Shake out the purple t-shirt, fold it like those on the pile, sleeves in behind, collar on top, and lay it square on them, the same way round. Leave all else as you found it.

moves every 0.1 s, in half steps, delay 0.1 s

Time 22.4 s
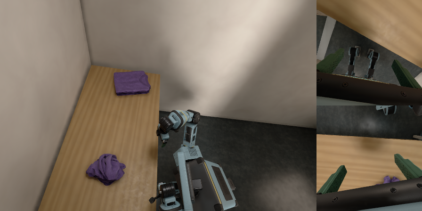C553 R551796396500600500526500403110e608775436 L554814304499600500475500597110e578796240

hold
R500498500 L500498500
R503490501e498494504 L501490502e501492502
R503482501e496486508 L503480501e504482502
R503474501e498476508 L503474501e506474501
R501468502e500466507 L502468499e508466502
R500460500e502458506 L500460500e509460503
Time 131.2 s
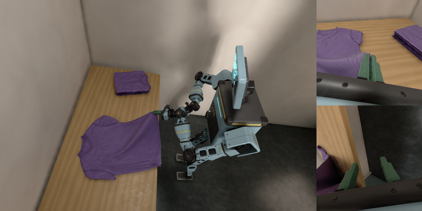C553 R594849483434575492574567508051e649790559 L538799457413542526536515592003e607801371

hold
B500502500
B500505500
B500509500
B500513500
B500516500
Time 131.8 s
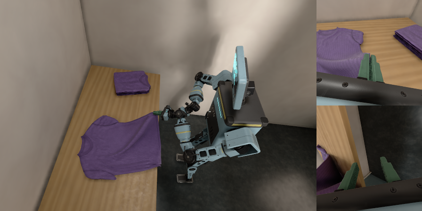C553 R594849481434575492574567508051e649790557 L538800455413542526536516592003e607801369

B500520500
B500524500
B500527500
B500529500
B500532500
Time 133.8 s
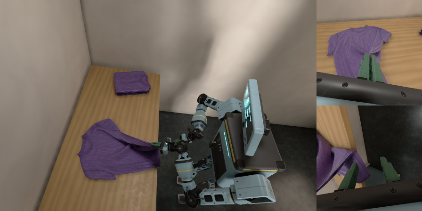C553 R591849414434575493574567508051e647790490 L535800387413542527536516592003e605801302

B500513500
B500509500
B500505500
hold
hold
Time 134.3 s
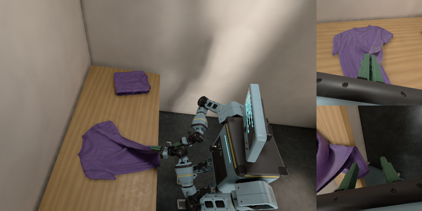C553 R591849407434575493574567508051e647790484 L535800381413542527536516592003e605801296

hold
hold
hold
hold
hold
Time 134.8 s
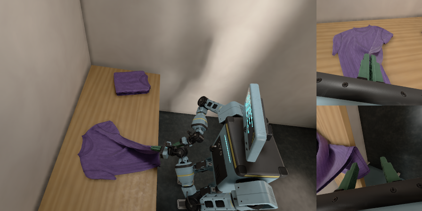C553 R591849408434575492574567508051e647790484 L535800381413542526536516592003e605801296

hold
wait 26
R497504492499500506540
R495508482499500513540
R490514471498498523540
R484516465497498528534
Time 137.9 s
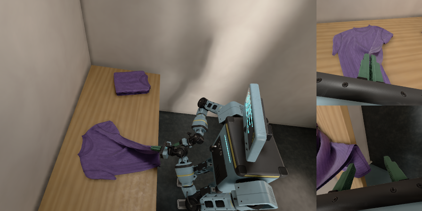C553 R590850405429570492569572508073e647793482 L535800381413542526536516592003e605801296

R481518460495498529500
R480518458495498529500
R477518458495498529500
R475518459496500531500
R474520457496500531500
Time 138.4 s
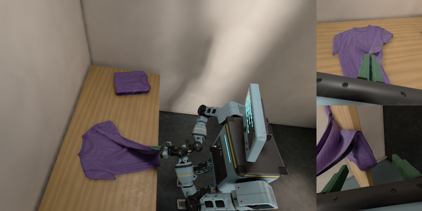C553 R584855394412547488546588506100e649804472 L535800381413542526536516592003e605801296

R473520458497498528500e490532449
R470518458497498528500e484528446
R464520456495498529500
R463522458495500529500
R458520458497500528500
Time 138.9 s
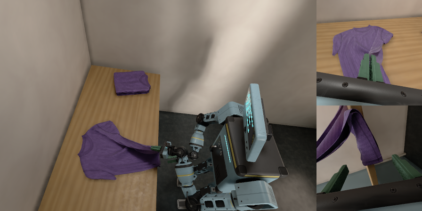C553 R575861382403519486519598503100e647813456 L535800381413542526536516592003e605801296

R464516466498500523500
R472512475498500516500
R487508487498500508500
hold
hold
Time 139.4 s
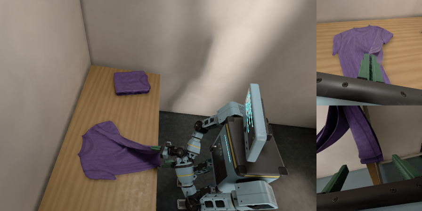C553 R568865375401503486503600501100e643818441 L535800381413542526536516592003e605801296

hold
hold
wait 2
R496500501
R490498499
R483498497
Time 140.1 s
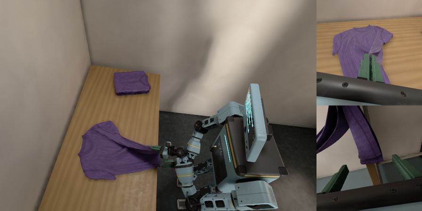C553 R567865375401503486503600501100e643817441 L535800381413542526536516592003e605801296

R480498494
R478498495
R478498495
R478496495
R478496495
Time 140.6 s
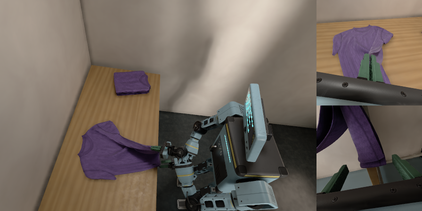C553 R562864374401503486503600500100e640817439 L535800381413542526536516592003e605801296

R476498497
R475500495
R475500495
R476496497
R484494498
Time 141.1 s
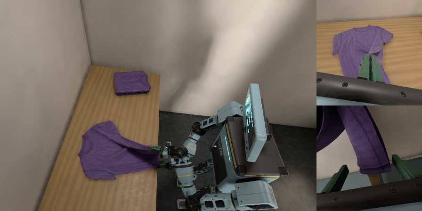C553 R555864373401503486503600500100e636816436 L535800381413542526536516592003e605801296

R493492500
R500484500
R503480501
R510484501e499496517
R518488502
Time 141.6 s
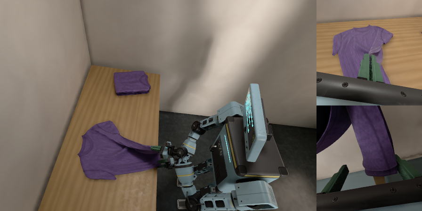C553 R554860372401503486503600501100e636816437 L535800381413542526536516592003e605801296

R523490502
R522490500500500500500
R520488501
R518488502
R514490503
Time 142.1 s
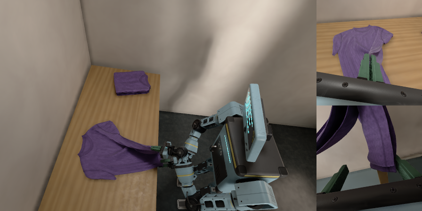C553 R560857373401503486503600501100e638816441 L535800381413542526536516592003e605801296

R510492501
hold
hold
hold
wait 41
R506506501500500500460
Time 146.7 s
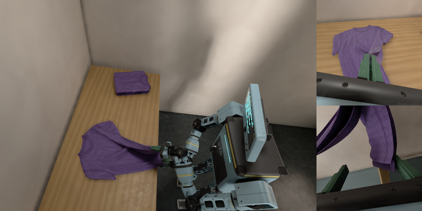C553 R561855373401503486503600501100e639816443 L535800381413542526536516592003e605801296

R512512500500500500460
R513516498500500500460
R512516500500500500460
R512514500500500500460
R510512501500500500460
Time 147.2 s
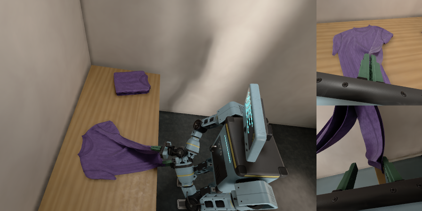C553 R564859373401503486503600500049e640817442 L535800381413542526536516592003e605801296

R506508501500500500460
hold
hold
hold
hold
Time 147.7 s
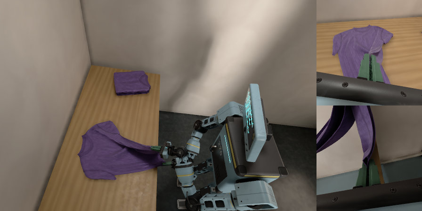C553 R565860373401503486503600500003e641817442 L535800381413542526536516592003e605801296

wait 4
R499492506506500498500 L497490495503498501500
R497482514515498497500 L496480491506498498500
R493470522525498498500 L495470484511496498500
R490462528532498498500 L491462479513494498500
R488456532536496496500e486474552 L490458478513494498500
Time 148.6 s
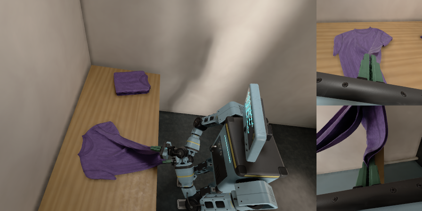C553 R564855377401507485505599515003e641815447 L534795378413541527534510594003e604801295

R485454536536496496500e483468554 L490456478513494498500
R485452536534496497500 L491454479513494498500
R484450537534498497500 L491454479513492498500
R482446538534498497500 L491452479515492497500
R480444539532496498500 L491450479518492498500e488488500
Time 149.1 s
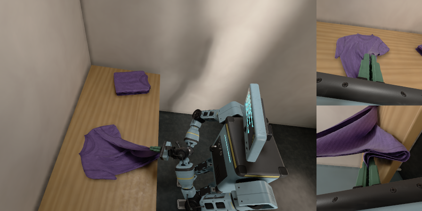C553 R560842386402516485508588546003e638807461 L531782372412539527528497596003e603799294

R477442541531494499500 L493450478518490498500
R474438544532494501500 L493448478519488497500
R470434546531494499500e475440550 L494444480521488496500
R468430550531494499500 L494444480522490497500
R466428551531492499500 L491444479522490497500
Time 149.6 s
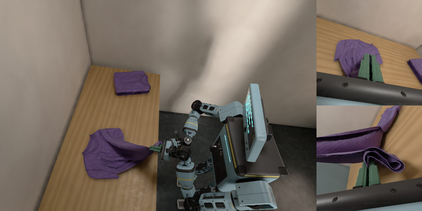C553 R553824399403521486505571570003e632794474 L530767366411537525518478596003e600796295

R467428548529492500500 L491444479521488498500
R468426545529494500500 L494444480521488498500
R468424545531494499500 L494444480521488496500
R468422543531494499500 L493442478521488496500e482476517
R472424538526494500500 L493446478521490498500e482476512
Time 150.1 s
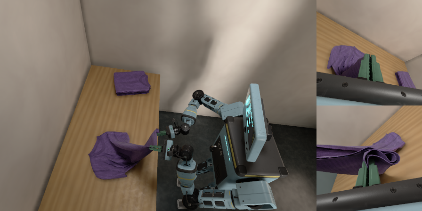C553 R544803412405526486500548588003e629776486 L528752361409535523507459591003e597792301

R475424535522494500500 L491448479521490498500e485478514
R475422535518496502500 L490446478519490497500
R476420533516496502500 L492442477518492498500
R478422531516496499500 L490448478518492498500
R476418533517496501500 L489446476519492497500
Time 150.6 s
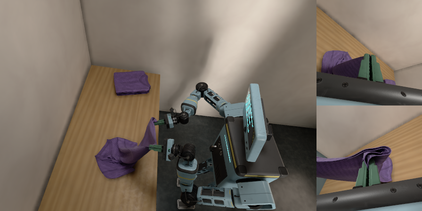C553 R537782421405528486496532595003e630760492 L525737355408533522499442582003e593785304

R478418531516494502500 L489446476519492497500
R478418529516496502500 L490448478518492498500
R478416529516496502500 L490446478518492498500
R479416526514496500500e501454504 L489446476519492497500
R480414525514496500500 L489446476519492497500
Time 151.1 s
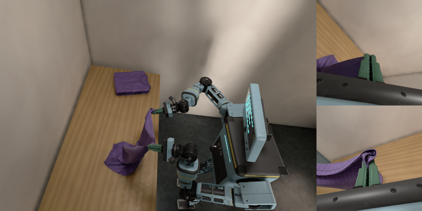C553 R530758430405529486491517598003e631747495 L522722348408532521491429570003e588777309

R483414521516496502500 L488448479519492500500
R482414519516496502500 L490448481519492500500e486460504
R482414517517496501500 L490448481519490497500
R484414513516496502500 L490448481519492497500
R485412510513496501500 L492450484518492498500
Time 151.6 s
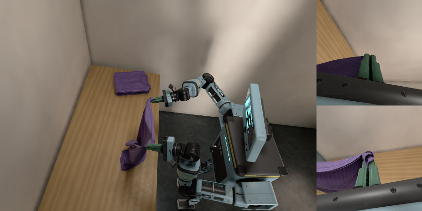C553 R525734435406531487487503599003e630737495 L519707342407531520484418555003e584765311

R485414510508498502500 L492450484519492500500
R485412510507500503500 L492448484519492500500
R487412506507500503500 L491450487518492498500
R487410506507500503500 L491450487519492500500
R487410506507502503500e481456479 L491452487519492500500
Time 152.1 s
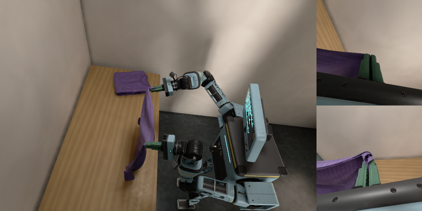C553 R521710437405530487485495599003e625728491 L517693338406530518479410538003e582754315

R487412506508502504500 L491454487519492500500e493456490
R489408505508500504500 L491452487519494500500e491454479
R491410504507500503500 L491454487518494498500e494454487
R491412504507500503500 L492456488518492498500
R494428502 L495462492516494499500
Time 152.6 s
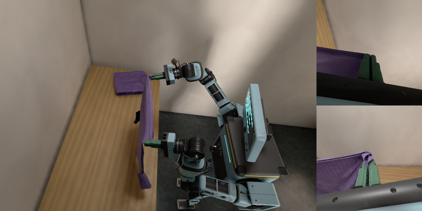C553 R518685438405528489485489598003e619716484 L514680335406528517475405520003e581742313

R496448501502500503500 L496474498512496500500
R498472501 L499486498
hold
R500500500
hold
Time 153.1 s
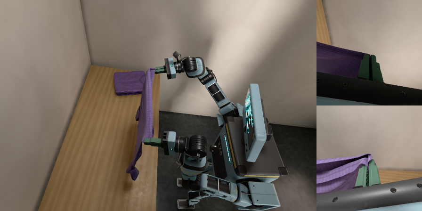C553 R517675439404527489485487598003e616710480 L514676334405528516474404513003e581736314

hold
R500500500502500499500
hold
B502499500
B508496500
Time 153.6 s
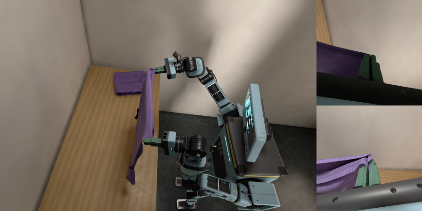C553 R517676439404528489485486598003e616710479 L514676334405527516475404513003e581736314

B518491500
B528486501
B536482501
B543479501
B548476500
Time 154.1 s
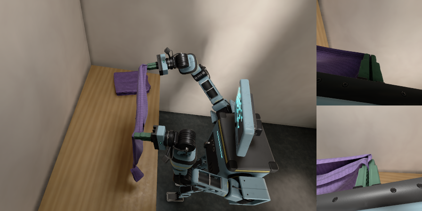C553 R503676446404528489485486598003e605710485 L500676341405528516474404513003e570736319

L500498500 B553474500
B556473501
B559471501
B560471501
B558472501
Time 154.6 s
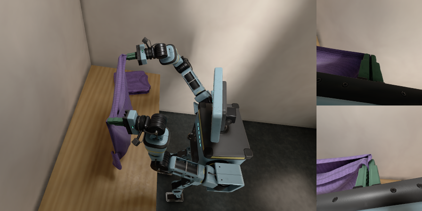C553 R473675461404528489485486598003e575710501 L470676357405527516475404513003e540736335

B555473501
B551475501
B546477501
B540480501
B532484500
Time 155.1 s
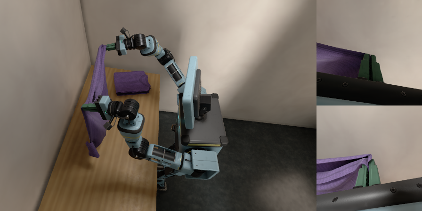C553 R444676476405528489484486598003e545710516 L441676371405528516474404513003e511736350

B523489500
B514493500
hold
hold
hold
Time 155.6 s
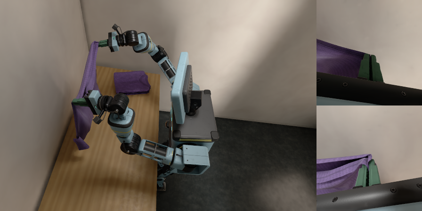C553 R435676481405528489484486598003e534710522 L432676376405528515474404513003e500736356

hold
hold
hold
hold
hold
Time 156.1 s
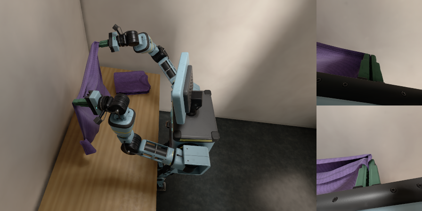C553 R435676481405528489484486598003e534710522 L432676376405528516474404513003e500736356

hold
hold
hold
hold
hold
